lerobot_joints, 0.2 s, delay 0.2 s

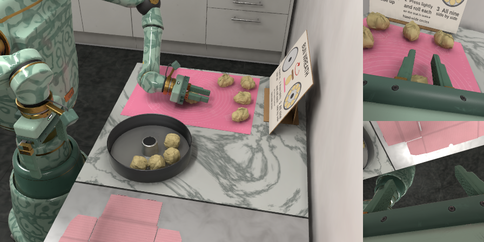R joints 16 114 -3 122 144 -99 58, 342 -418 308, 0 0 -100, 0 -100 0, 110. L joints 70 37 -121 97 -2 -93 -23, 558 229 39, 97 9 -21, 9 -100 0, 30. Torso joints 334. Base. Camera 794 -999 964, -20 74 -64, 97 26 0
{"right_j1.pos": 15.6, "right_j2.pos": 114.4, "right_j3.pos": -3.5, "right_j4.pos": 121.6, "right_j5.pos": 143.8, "right_j6.pos": -98.5, "right_j7.pos": 57.6, "right_grip.pos": 100, "left_j1.pos": 70.2, "left_j2.pos": 37.3, "left_j3.pos": -121.0, "left_j4.pos": 96.9, "left_j5.pos": -1.5, "left_j6.pos": -93.5, "left_j7.pos": -23.0, "left_grip.pos": 28, "t1.pos": 333.8, "forward.pos": 0.0, "left.pos": 0.0, "turn_left.pos": 0.0}

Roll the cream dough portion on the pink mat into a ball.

{"right_j1.pos": 15.5, "right_j2.pos": 114.5, "right_j3.pos": -3.3, "right_j4.pos": 121.5, "right_j5.pos": 143.9, "right_j6.pos": -98.6, "right_j7.pos": 57.6, "right_grip.pos": 100, "left_j1.pos": 62.5, "left_j2.pos": 39.1, "left_j3.pos": -117.8, "left_j4.pos": 110.0, "left_j5.pos": 0.6, "left_j6.pos": -110.1, "left_j7.pos": -23.1, "left_grip.pos": 27, "t1.pos": 333.3, "forward.pos": 0.1, "left.pos": -0.1, "turn_left.pos": 0.0}
